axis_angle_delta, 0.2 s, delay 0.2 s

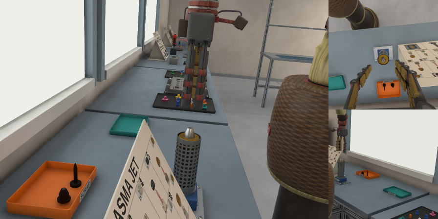R 431 387 288, 0 -1 -100, -12 99 -1, 76. Camera 349 1022 460, 21 -92 -31, -97 -25 8

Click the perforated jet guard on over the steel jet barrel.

done
